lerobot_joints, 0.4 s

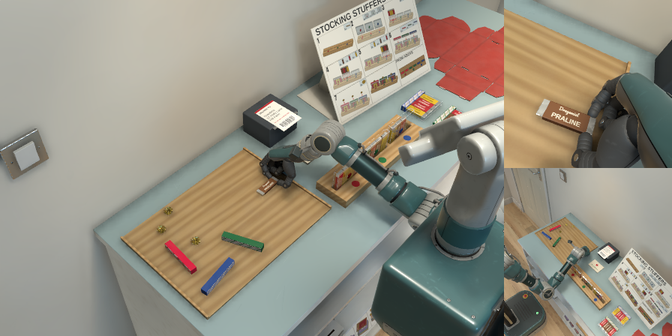R joints 21 25 -8 95 39 -72 16, 595 -182 1, -1 35 -94, 100 2 0, 10, tips 17 28 105, 18 64 107, 6 43 73, -9 40 65, -21 39 59. Torso joints 718. Base. Camera -89 588 1149, 48 -49 -73, -72 -69 -2
{"j1.pos": 21.2, "j2.pos": 25.0, "j3.pos": -7.9, "j4.pos": 95.0, "j5.pos": 39.1, "j6.pos": -72.0, "j7.pos": 16.2, "grip.pos": 11, "thumb_x.pos": 17.5, "thumb_y.pos": 28.3, "thumb_z.pos": 105.5, "index_x.pos": 18.0, "index_y.pos": 63.5, "index_z.pos": 107.1, "middle_x.pos": 6.3, "middle_y.pos": 43.3, "middle_z.pos": 72.8, "ring_x.pos": -9.5, "ring_y.pos": 40.3, "ring_z.pos": 65.2, "little_x.pos": -21.1, "little_y.pos": 39.2, "little_z.pos": 58.8, "t1.pos": 717.6, "forward.pos": 0.0, "left.pos": 0.0, "turn_left.pos": 0.0}

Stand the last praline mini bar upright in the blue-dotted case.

{"j1.pos": 23.9, "j2.pos": 26.2, "j3.pos": -7.9, "j4.pos": 97.4, "j5.pos": 40.3, "j6.pos": -76.6, "j7.pos": 17.3, "grip.pos": 0, "thumb_x.pos": 18.5, "thumb_y.pos": 34.2, "thumb_z.pos": 104.7, "index_x.pos": 19.0, "index_y.pos": 57.6, "index_z.pos": 106.2, "middle_x.pos": 6.3, "middle_y.pos": 43.3, "middle_z.pos": 68.5, "ring_x.pos": -10.4, "ring_y.pos": 40.2, "ring_z.pos": 61.0, "little_x.pos": -20.2, "little_y.pos": 39.9, "little_z.pos": 54.7, "t1.pos": 717.7, "forward.pos": 0.1, "left.pos": 0.0, "turn_left.pos": 0.0}
